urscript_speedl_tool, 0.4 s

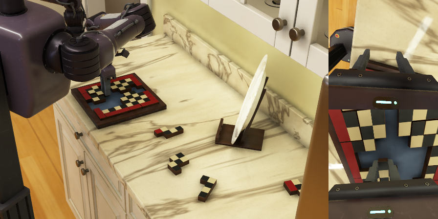R -223 1055 1717, 0 100 1, 48 0 -88, 22. L -343 1017 1854, 0 100 -1, 75 0 67, 62. Base. Camera 1096, 0 55 83, 100 0 0

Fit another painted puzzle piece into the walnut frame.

speedl(in_tool([-0.003, -0.001, 0.016, 0.00, 0.00, 0.00]), a=5) # right
rq_move(228) # right
speedl(in_tool([0.000, 0.000, 0.000, 0.00, 0.00, 0.00]), a=5) # left
rq_move(111) # left
set_base([0.000, 0.000, 0.000])
